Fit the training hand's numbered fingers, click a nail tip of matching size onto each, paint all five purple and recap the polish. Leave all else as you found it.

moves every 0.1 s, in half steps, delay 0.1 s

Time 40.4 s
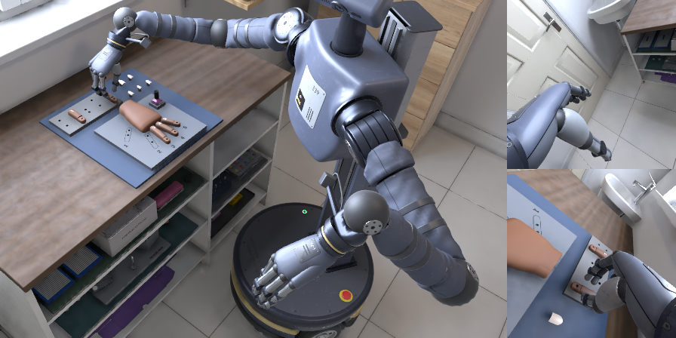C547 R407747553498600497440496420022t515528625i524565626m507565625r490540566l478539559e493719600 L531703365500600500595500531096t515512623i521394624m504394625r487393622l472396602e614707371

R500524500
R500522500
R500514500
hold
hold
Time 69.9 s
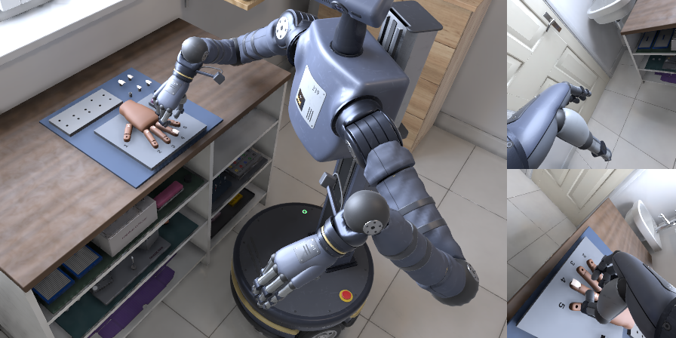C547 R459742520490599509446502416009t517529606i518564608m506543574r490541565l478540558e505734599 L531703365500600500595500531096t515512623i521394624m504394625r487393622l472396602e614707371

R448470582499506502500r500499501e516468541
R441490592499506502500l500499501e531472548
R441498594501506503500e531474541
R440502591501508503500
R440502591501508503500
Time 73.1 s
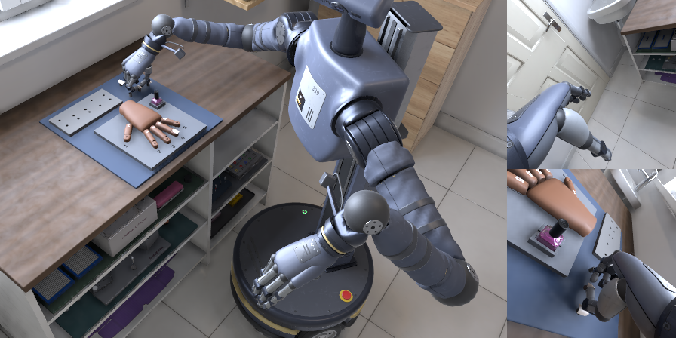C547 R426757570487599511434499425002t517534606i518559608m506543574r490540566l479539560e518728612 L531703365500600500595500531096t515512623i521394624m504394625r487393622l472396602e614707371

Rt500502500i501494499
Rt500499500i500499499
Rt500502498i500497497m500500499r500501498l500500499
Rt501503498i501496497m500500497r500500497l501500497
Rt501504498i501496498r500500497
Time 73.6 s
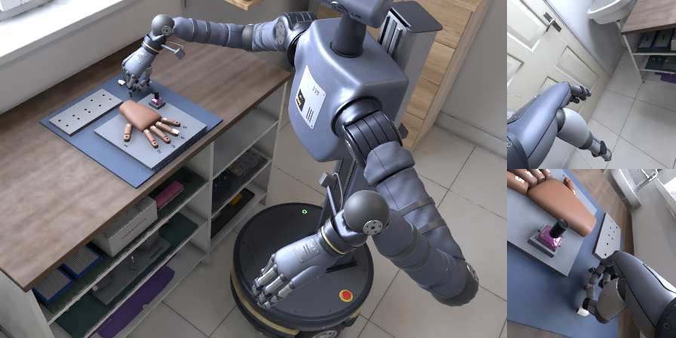C547 R426757570487599511434499425000t517534606i519554608m506543574r490540566l478539559e518728612 L531703365500600500595500531096t515512623i521394624m504394625r487393622l472396602e614707371

Rm500500497r500500497l501501497
Rm500500497r500500497
R500496500m500500497r500500497l500500498
R500490500m500500497r500500497l500500498
R503474499e494496499
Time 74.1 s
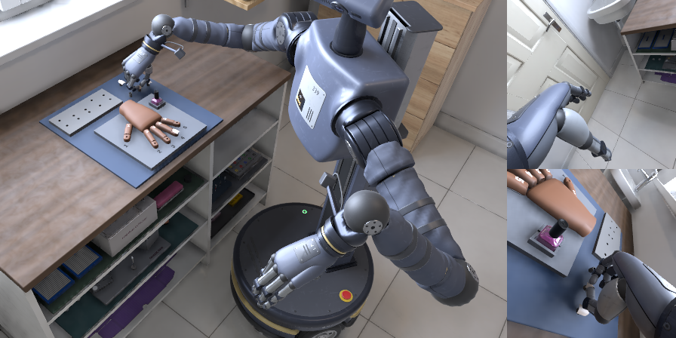C547 R426756570487599511434499425000t518534606i519554608m507543569r490540561l479540555e518728612 L531703365500600500595500531096t515512623i521394624m504394625r487393622l472396602e614707371

R504456495500498500500t500504498m500500497r499501498l500501498
R510436487500496500500
R518418475501492498500
R533424458501488498500m500501499r500502499l500501499
R551450438499482497500
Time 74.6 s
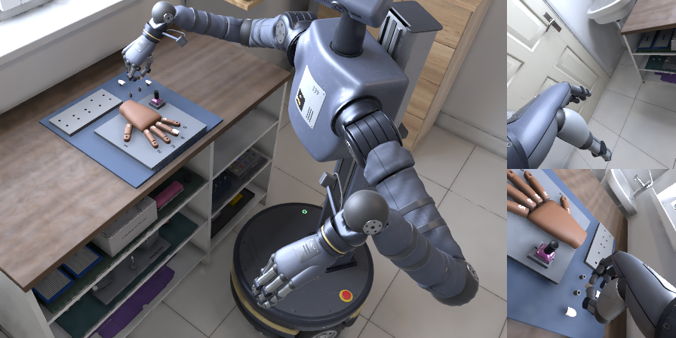C547 R428742567487599511436500423000t518534606i519554608m507543565r490541558l478541553e515723613 L531703365500600500595500531096t515512623i521394624m504394625r487393622l472396602e614707371

R563476423500476496500
R565492418500474496500
R566498416498476495500
R567500414498476495500
R566502416500474496500e480520477
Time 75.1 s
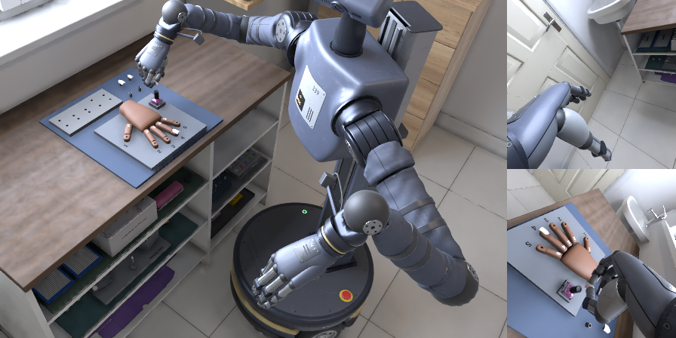C547 R445735547488599508454502411000t518534606i519554608m507544564r490542557l478541552e512722613 L531703365500600500595500531096t515512623i521394624m504394625r487393622l472396602e614707371

R564508420500476496500
R555528431499480497500
R538554452499486497500
R524560473
R510542489498498499500
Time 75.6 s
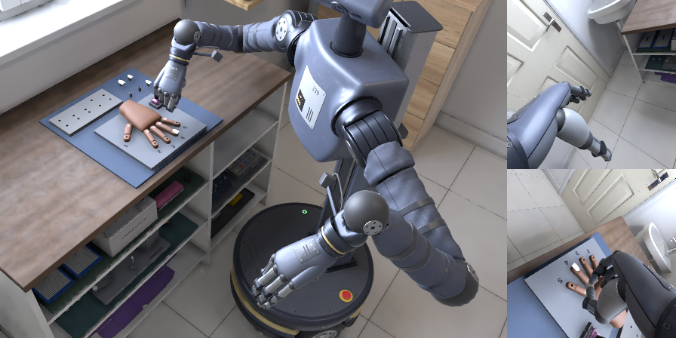C547 R460742527490599506472503404000t518534606i519554608m507544564r490542557l478541552e509728607 L531703365500600500595500531096t515512623i521394624m504394625r487393622l472396602e614707371

R501522498
R500508500
hold
hold
R499500502
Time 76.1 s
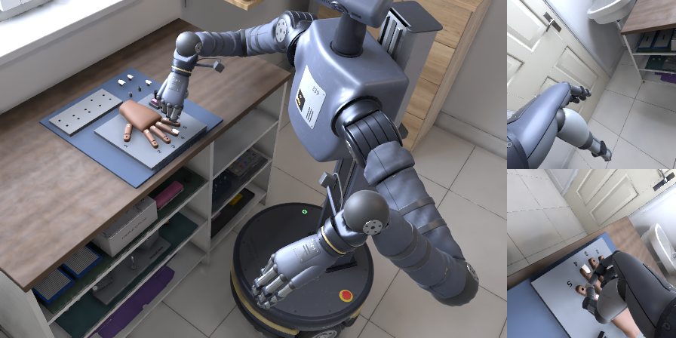C547 R462748526490599506473503404000t518534606i519554608m507544564r490542557l478541552e512730607 L531703365500600500595500531096t515512623i521394624m504394625r487393622l472396602e614707371

R499502502499498497500
R500504500499496493500
R498506499499494488500
R497508501500492487500
R497510501499492488500
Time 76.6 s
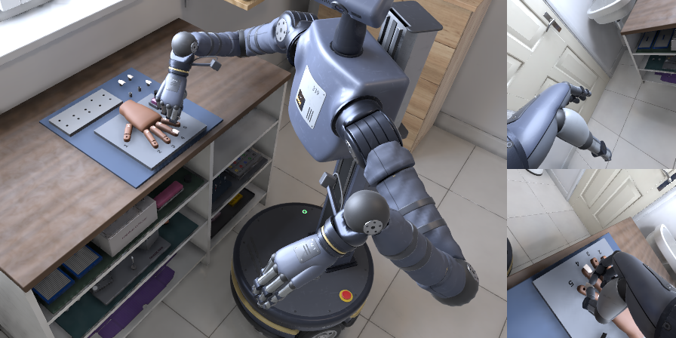C547 R461749526496600505477504403000t518534606i519554608m507544564r490542557l478541552e511730606 L531703365500600500595500531096t515512623i521394624m504394625r487393622l472396602e614707371

R500514500
R500512500499498497500
R500510500
R500508500
R497506501
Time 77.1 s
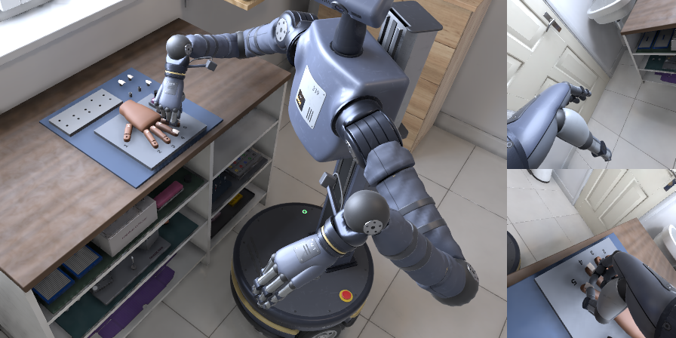C547 R461752526501600504480504402000t518534606i519554608m507544564r490542557l478541552e510731605 L531703365500600500595500531096t515512623i521394624m504394625r487393622l472396602e614707371

R495504502
hold
hold
hold
R500504500
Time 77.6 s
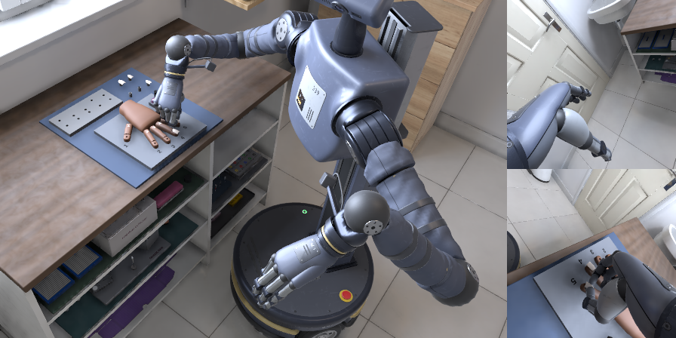C547 R461752526501600504480504402000t518534606i519554608m507544564r490542557l478541552e510731605 L531703365500600500595500531096t515512623i521394624m504394625r487393622l472396602e614707371

R500506500
R499508502
R499510502
R499510502
R499510502
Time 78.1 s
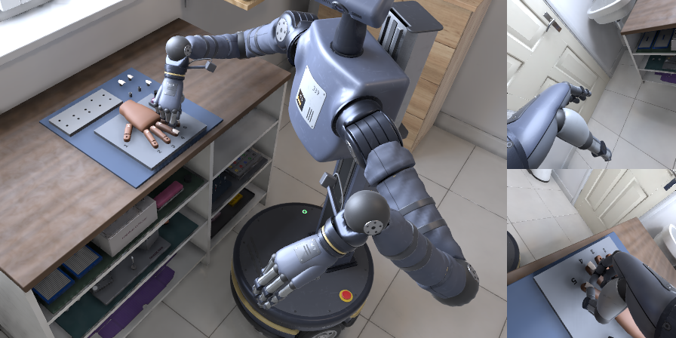C547 R461753526500600504480504402000t518534606i519554608m507544564r490542557l478541552e510731605 L531703365500600500595500531096t515512623i521394624m504394625r487393622l472396602e614707371

Rt500505498i500496500
hold
R500504500
R500500500
R500498500
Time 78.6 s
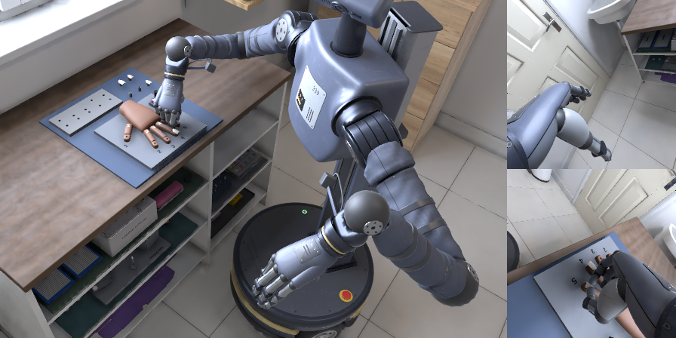C547 R461753526500600504480504402000t518535606i519554609m507544564r490542557l478541552e510731605 L531703365500600500595500531096t515512623i521394624m504394625r487393622l472396602e614707371

hold
Rt501504497
R499500502t500503498i500498498m500500501r500500501l501499501
Rt500502499i500498499
Rt500501500i500499500l500500501
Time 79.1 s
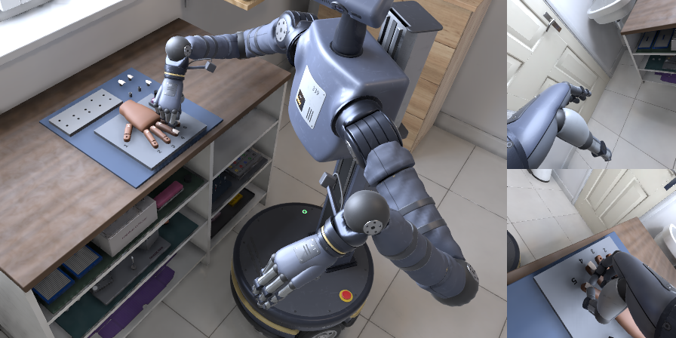C547 R461753526501600504480504402000t517535606i519554609m507544565r490542558l479541552e510731605 L531703365500600500595500531096t515512623i521394624m504394625r487393622l472396602e614707371

Rt500499500i500501500m500500499r500500499l500501499
Rt500498500i500502500
Rt500496500i500504500l500500499
Rt500495501i499508500m500499504r500498503l500499502
Rt500499500i499507499m500500506r500499505l500500503
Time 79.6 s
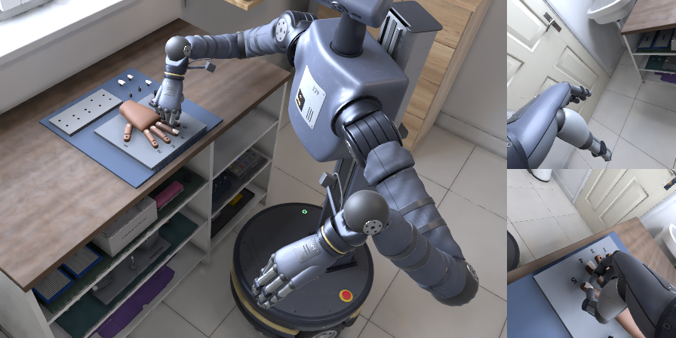C547 R461753526501600504480504402004t517531606i519557609m507544564r490542557l478541552e510731605 L531703365500600500595500531096t515512623i521394624m504394625r487393622l472396602e614707371

Ri499504499m500500506r500499503l500499504
R500496500m500500505r500500502
R500482500r500500502
R497464505500502500500r500500502l500500502
R491440518501506503500m499500502r500500502e484480506
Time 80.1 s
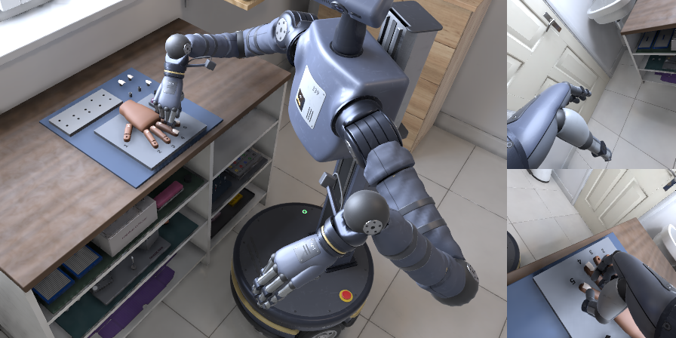C547 R461750526501600504480504402007t517531606i518563608m507543573r490541563l478540556e510730605 L531703365500600500595500531096t515512623i521394624m504394625r487393622l472396602e614707371

R483422532501508503500r500500502e481472511
R469438556500514504500m500500501r500500502l501500501e498466523
R457464577501522507500e521468536
R451486590503524508500e534476536
R449498593503524508500l500499501
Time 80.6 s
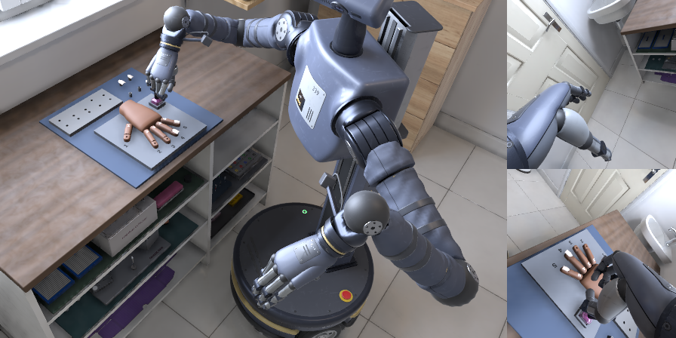C547 R453736541496600505466503406007t517531606i518563608m506543574r490541565l479540558e509723610 L531703365500600500595500531096t515512623i521394624m504394625r487393622l472396602e614707371

R450502592503526508500
R450502592502526510500
R450500592502524510500
R451506590503524508500
R457526577503522508500
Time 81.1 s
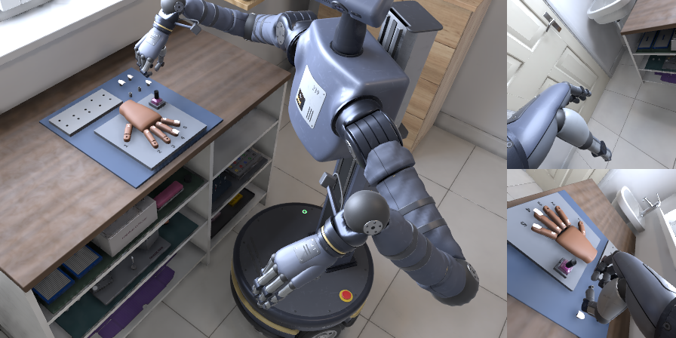C547 R439736566490599508445501417007t517531606i518563608m506543574r490541565l478539559e518721616 L531703365500600500595500531096t515512623i521394624m504394625r487393622l472396602e614707371

R465550561504516506500
R478570538503510504500
R489576519
R497558507
R500532500
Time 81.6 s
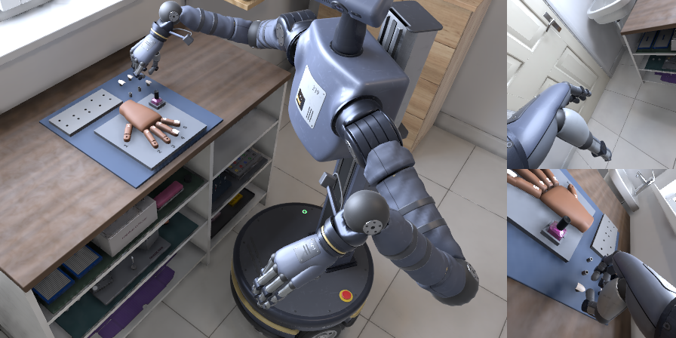C547 R432752579488599510436500423007t517531606i518563608m506543574r490541565l478539559e523726615 L531703365500600500595500531096t515512623i521394624m504394625r487393622l472396602e614707371

R501514498
hold
hold
R500504500t500497500i500503500
R501508498500498500500
R501512498i500502500
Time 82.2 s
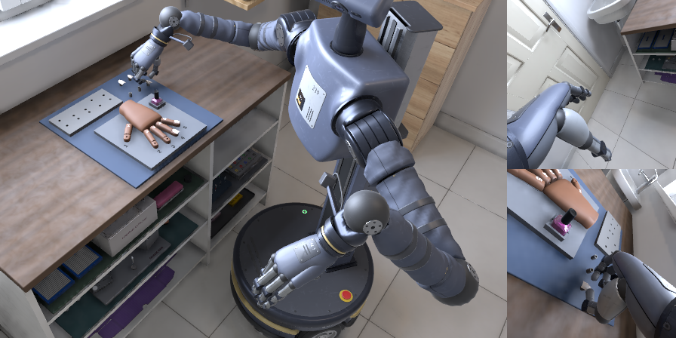C547 R432755579487599511436500423008t517531606i518564608m506543574r490541565l478539559e524728614 L531703365500600500595500531096t515512623i521394624m504394625r487393622l472396602e614707371

R500510500500498500500
R500506500
hold
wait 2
Rt500505500i500495500
hold
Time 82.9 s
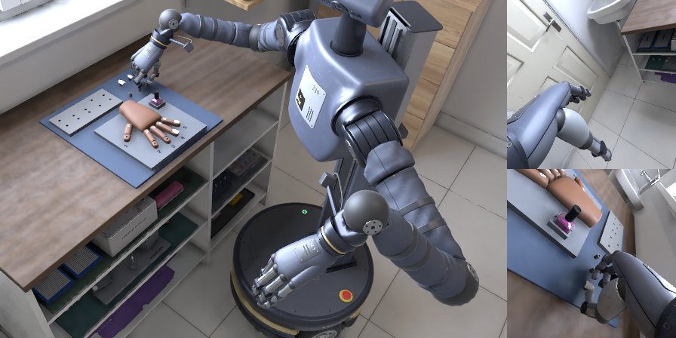C547 R432757578487599510437500422011t517528606i518566608m506543574r490541565l478539559e525728613 L531703365500600500595500531096t515512623i521394624m504394625r487393622l472396602e614707371

Ri501495500
Ri501495500
Ri501495500
Rt500496500i500495500
Ri500495500
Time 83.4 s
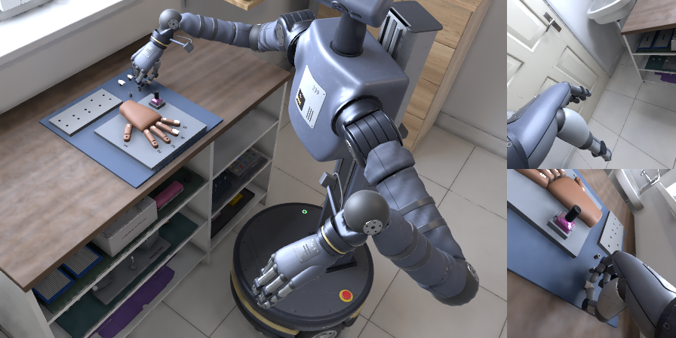C547 R432757578487599510437500422002t518533607i519558608m506543574r490541565l478539559e525728613 L531703365500600500595500531096t515512623i521394624m504394625r487393622l472396602e614707371

Ri500495500
Rt500503499i500499498
Rt501506498i501497497m500500497r500500497l501501498
hold
Rm500500497r500500497l501500497
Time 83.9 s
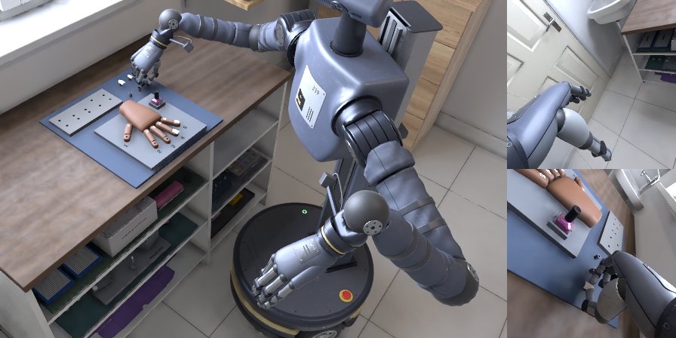C547 R432757578487599510437500422002t518532606i519555608m507543573r490541565l479539559e524728613 L531703365500600500595500531096t515512623i521394624m504394625r487393622l472396602e614707371

Rt500503498m500500497r500500497l500500498
Rm500500497l500500498
R500498500m500500497r500500497l500500498
R500492500
R501478498m500500497r500501498l500501498
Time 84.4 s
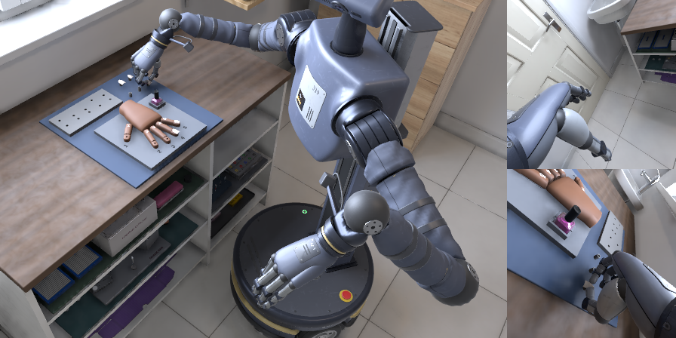C547 R432756578487599510437500422001t518534606i519556608m507543568r490541560l479540555e524728614 L531703365500600500595500531096t515512623i521394624m504394625r487393622l472396602e614707371

R503460495
R504440486
R508422477t499502499m500501499r499501499l500501499
R515424458498502499500e475478506
R523444433499504497500e474488499
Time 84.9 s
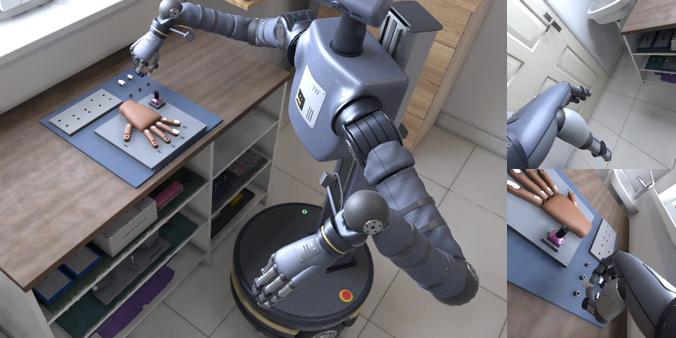C547 R433741574487599510437500422001t518534607i519556608m507544565r490542558l478541553e520723616 L531703365500600500595500531096t515512623i521394624m504394625r487393622l472396602e614707371

R528468416499504497500
R531486406499506497500
R532498404499506497500
R532500404499504497500
R534500403497504496500e457520464
